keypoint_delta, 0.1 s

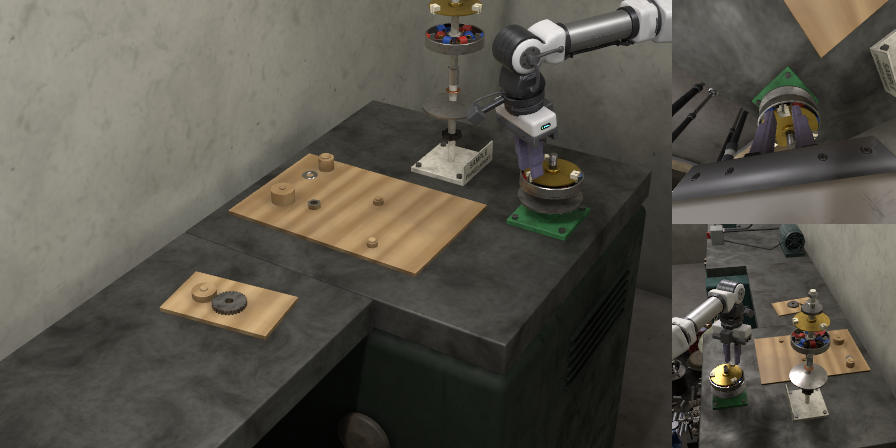R 302 878 1595, 16 98 9, -45 -1 89, 23. Base. Camera 1856, -2 52 85, 100 3 0

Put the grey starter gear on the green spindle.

R478486489510503462478501535 B500500500
